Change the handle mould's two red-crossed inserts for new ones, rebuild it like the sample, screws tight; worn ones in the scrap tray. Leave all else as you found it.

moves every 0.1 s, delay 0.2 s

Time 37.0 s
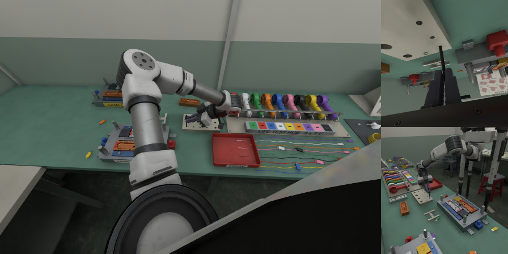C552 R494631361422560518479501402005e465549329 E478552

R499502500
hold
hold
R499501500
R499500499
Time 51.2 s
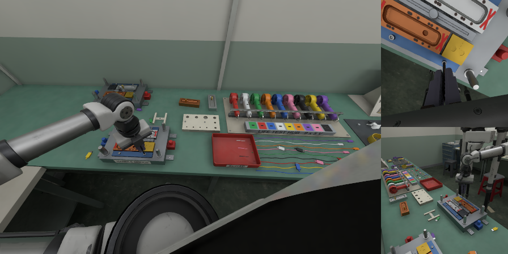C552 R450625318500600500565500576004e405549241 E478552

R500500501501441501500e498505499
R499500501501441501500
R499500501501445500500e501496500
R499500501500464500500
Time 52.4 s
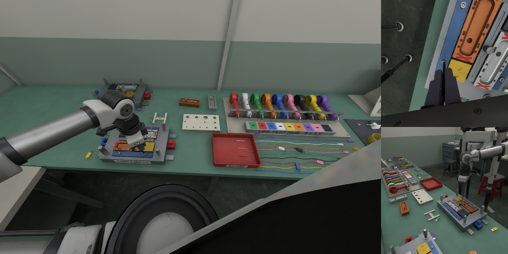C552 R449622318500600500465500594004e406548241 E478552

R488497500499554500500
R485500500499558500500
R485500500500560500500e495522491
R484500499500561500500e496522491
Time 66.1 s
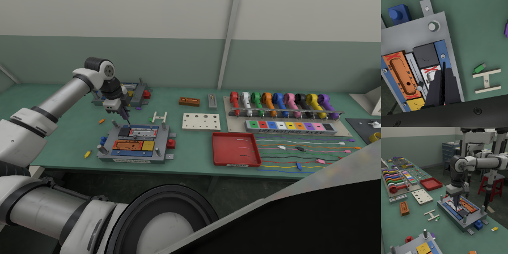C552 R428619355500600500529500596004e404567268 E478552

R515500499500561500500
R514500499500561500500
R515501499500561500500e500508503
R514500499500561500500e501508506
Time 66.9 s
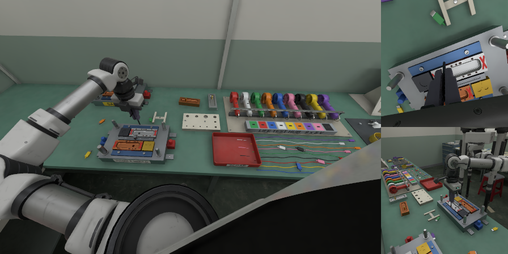C552 R440620354500600500587500451004e404572271 E478552

R515500499500561500500
R515500499500561499500
R515500500500560500500
R514502500500559500500e502507507
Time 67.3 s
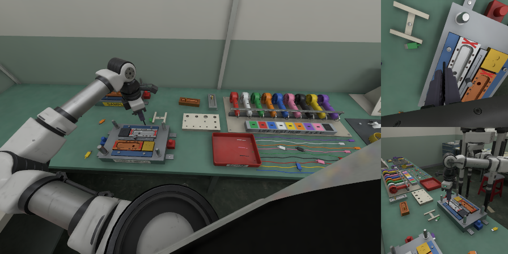C552 R446619354500600500520500402004e405573274 E478552

R512503500500555500500e502510507
R507505500500544500500e501509504
R503505501500531500500e501504503
R501505500500516500500
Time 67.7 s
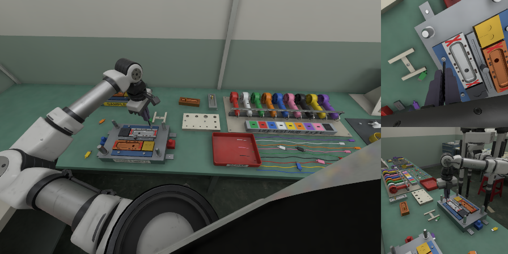C552 R450621354500600500458500409004e406576276 E478552

hold
hold
R500500500500500500500
hold
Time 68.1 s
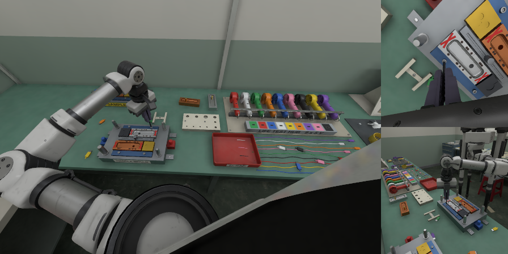C552 R451622354500600500445500416004e406577276 E478552

R500501500
R500503500
R500504499500501500500
R500504499
R500504500
R500504500
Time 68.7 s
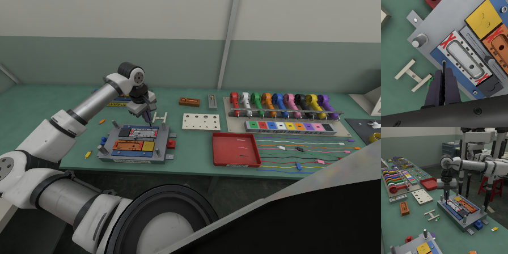C552 R451623354500600500444500417004e406577276 E478552

R500503500
hold
hold
R500500500499490500500
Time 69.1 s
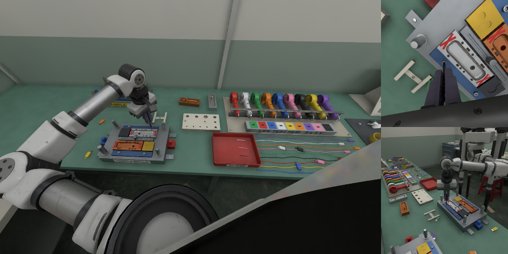C552 R451624354500600500444500417004e406578276 E478552

R500500500499478500500
R500500499500462500500
R500500499500450500500
R500500499500443500500
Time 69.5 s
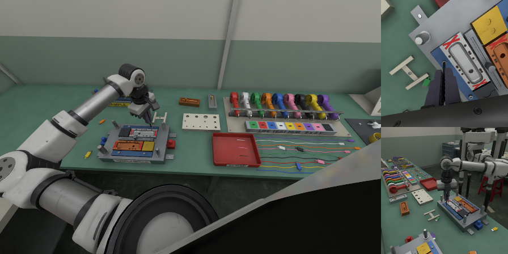C552 R451624354500600500479500402004e406577276 E478552

R500500499500442500500
R501500499500442500500
R501500499500442500500e500501500
R501500499500442499500
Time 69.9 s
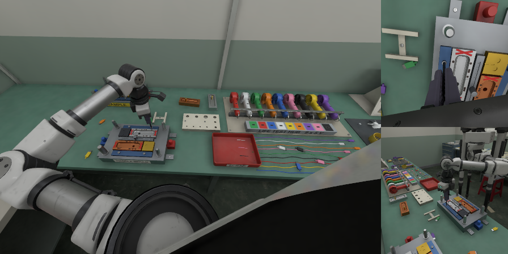C552 R451624353500600500547500412004e406575275 E478552

R501500499500442499500
R501500500500441500500
R501500500500441500500
R501500500500441500500
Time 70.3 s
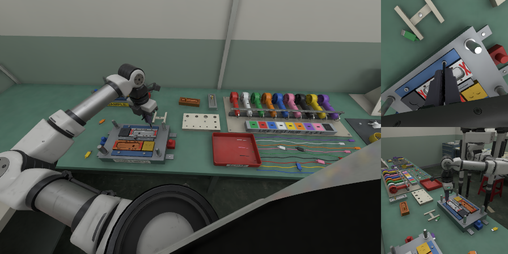C552 R451624353500600500599500484004e405575275 E478552

R501500500500442500500
R501500501500442500500e500497500
R501500501500442500500
R501500501500441500500
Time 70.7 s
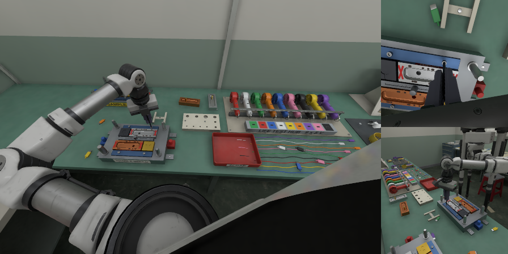C552 R451624353500600500585500552004e406572275 E478552

R500500501500441500500e500498500
R500500501500441500500
R500499501500442500500
R500499501500442500500
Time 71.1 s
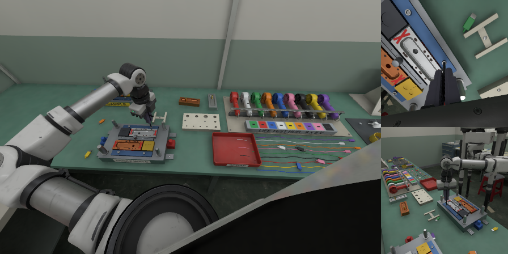C552 R451624353500600500510500599004e406571275 E478552

R500499501500445500500
R500500501500464500500
R500500500500485500500
hold
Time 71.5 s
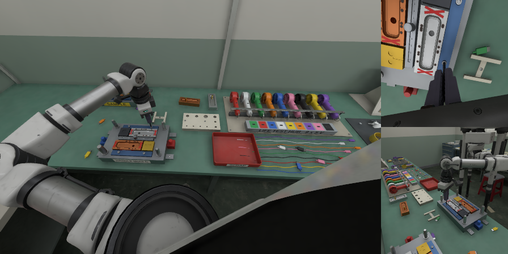C552 R451624354500600500452500588004e406568275 E478552

hold
R500495500500502500500
R500489500500504500500
R500477500500505500500e501493501
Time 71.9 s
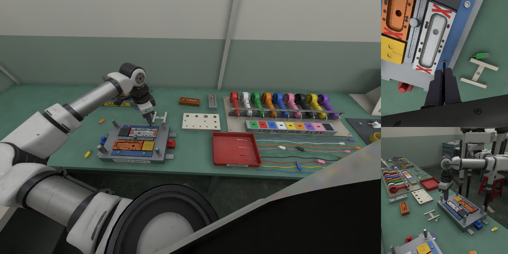C552 R451622354500600500451500587004e406568275 E478552

R504468500500506500500
R520465504500510500500
R539470507500515500500
R556482511500517500500
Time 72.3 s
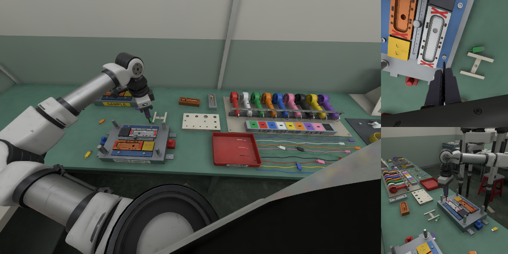C552 R454612354500600500459500591004e407564277 E478552

R563493512500517500500
R565502512500517500500e526499546
R561508511500517500500e526505543
R548517509500515499500
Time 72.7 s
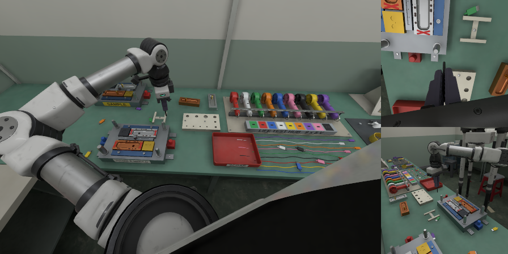C552 R478608359499600500482500598004e416560294 E478552

R532525506500512499500
R518531503500509499500
R509533502500507500500
R503532501500505500500
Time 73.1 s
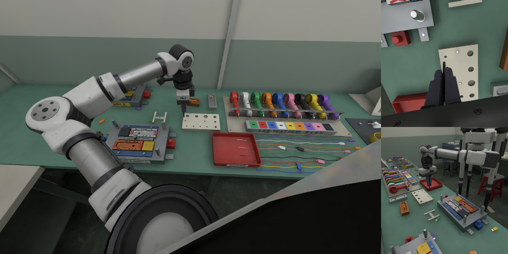C552 R493618361500600500501500600004e423564304 E478552

R501527500500504500500
R500516500
R500506500
hold
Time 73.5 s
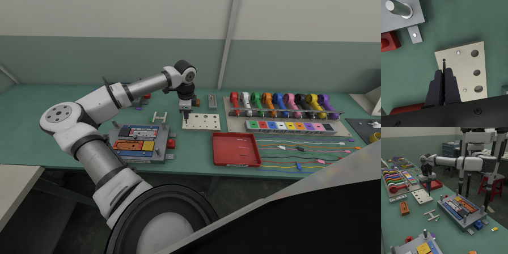C552 R494627361500600499506501600004e423570305 E478552

hold
R501502500501500500500
R501504499
R501507499
R500508500
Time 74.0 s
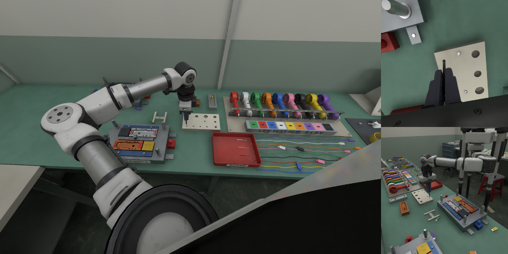C552 R494628361500600500506500600004e423570305 E478552

R500509500
R500509500
R500508500
R500507500
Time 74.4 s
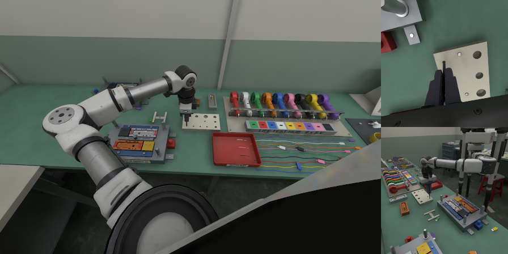C552 R494631361500600500506500600004e422572305 E478552

hold
hold
hold
R500500500500500500522
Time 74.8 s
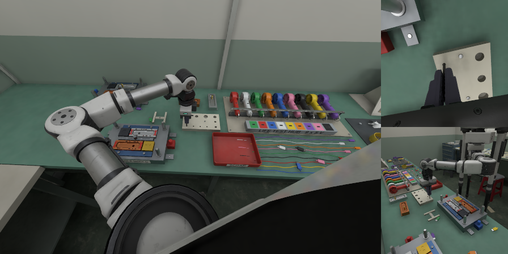C552 R494633361500600501506499600004e422573305 E478552

hold
hold
hold
hold
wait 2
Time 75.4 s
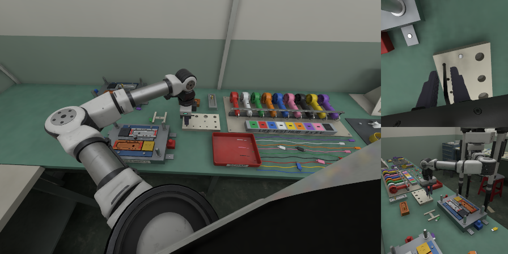C552 R494633361500600501506499600026e422573305 E478552

hold
R500489500
R500476500
R500464500500501500500
R497461499500504500504e499485497
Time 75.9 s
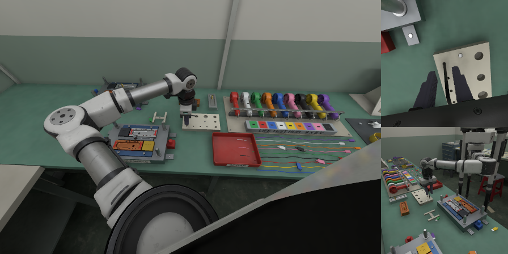C552 R494629361500600501506499600026e423570305 E478552

R482469492500516500500
R463482484500528500500
R446493477500538500500
R439498473500542500500
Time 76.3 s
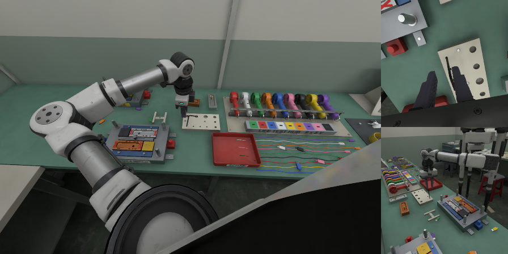C552 R487617358500600501526499597026e418566299 E478552

R436501471500544501500e470513442
R436501472500545501500e475515442
R436500472500545501500e481506442
R437501473499545501500e485495441
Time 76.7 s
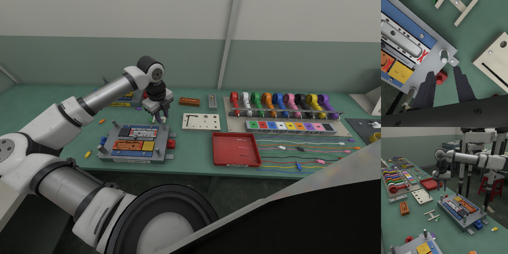C552 R459617346500600501581499559030e406571276 E478552

R444509476500543501500e490501448
R454519481500539500500
R472525488499530500500
R487524495499519501500
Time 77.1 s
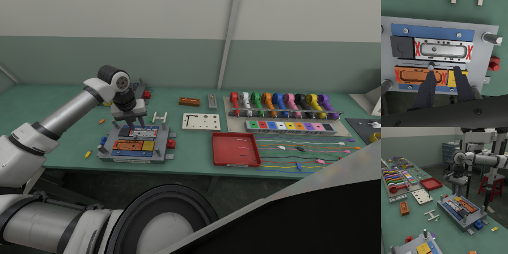C552 R440620338501600501599499512030e401573255 E478552

R498515499500509501500
R500506500
hold
R500500500500500500500
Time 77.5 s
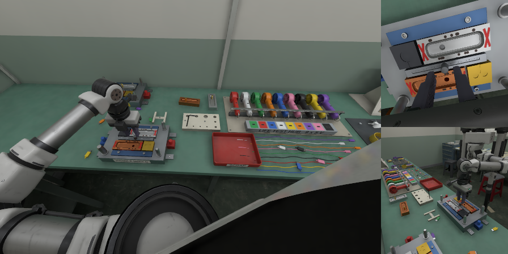C552 R436626336500600501600500494030e401576253 E478552

hold
R500503500
R500509500
R500515500
R500517500
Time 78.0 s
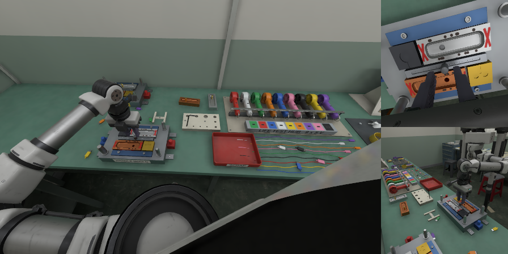C552 R436628336500600501600500494030e401577253 E478552

R500513500499500500500
R500506500
R500502500
hold
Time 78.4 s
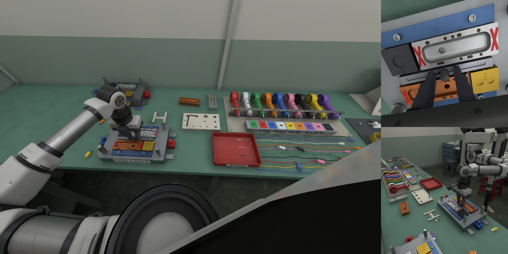C552 R436633336500600500600500494030e401579253 E478552

R500500500500500500470
hold
hold
hold
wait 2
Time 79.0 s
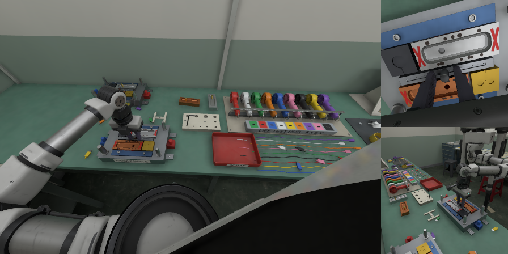C552 R436633336500600500600500494019e401579253 E478552

hold
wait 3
R500495500
R500491500
R500486500
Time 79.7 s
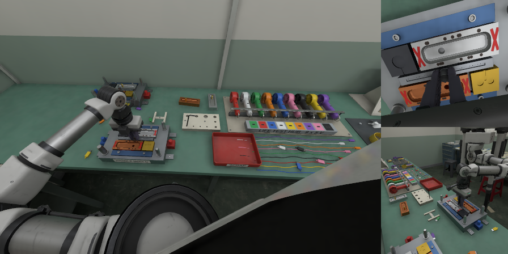C552 R437632336500600500600500494013e401579253 E478552

R500484500
R500477500
R501469501
R504458508
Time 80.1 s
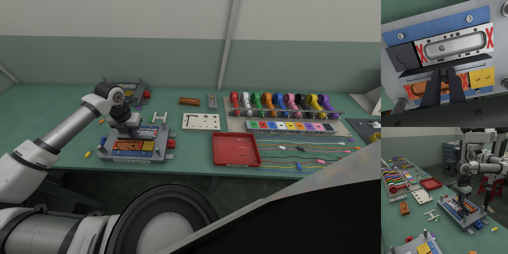C552 R436627336500600500600500494013e401576253 E478552

R509455519e504468521
R518468537e509466540
R525486553e514477556
R529498561e518490563
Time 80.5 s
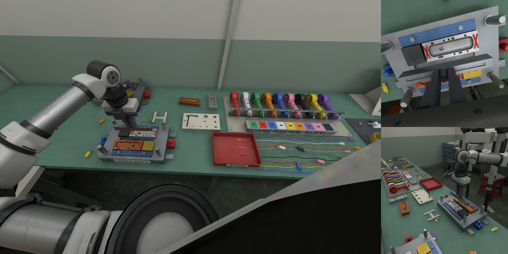C552 R441611346500600499600500494013e403565262 E478552

R528501561
R526505556
R523512550
R517522536501501500500
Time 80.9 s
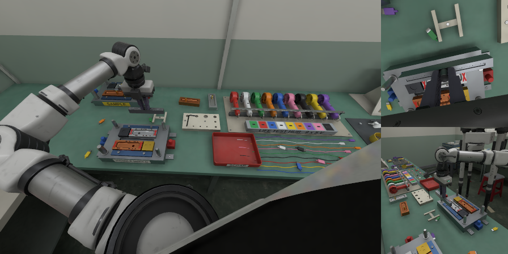C552 R452613370500600499600500494013e411562287 E478552

R510529523
R504533511
R501534505
R501531501
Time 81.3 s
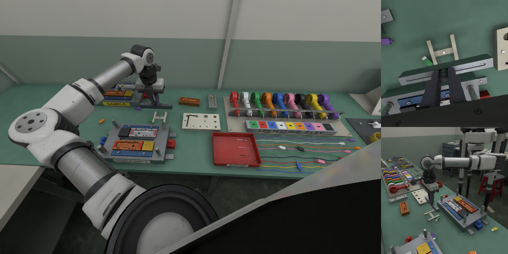C552 R456625379500600500600500493013e417567297 E478552

R500526499
R500514499
hold
R500498500
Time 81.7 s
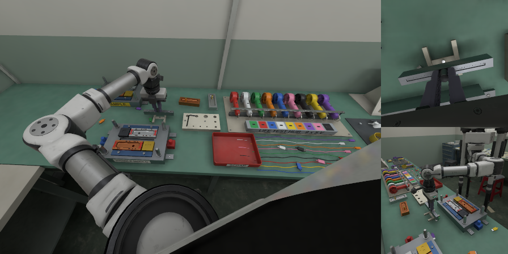C552 R456634379500600500600500493013e416572297 E478552

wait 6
R500502500500499500500
R499507500
R499510500
R499510500
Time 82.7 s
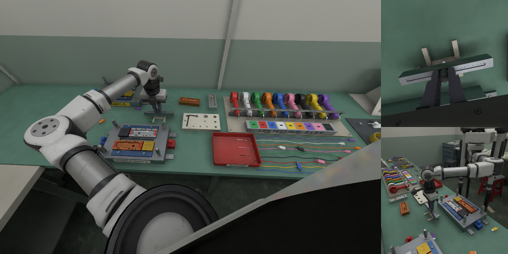C552 R456635379500600500600500494013e416573297 E478552

hold
hold
R500500500
hold
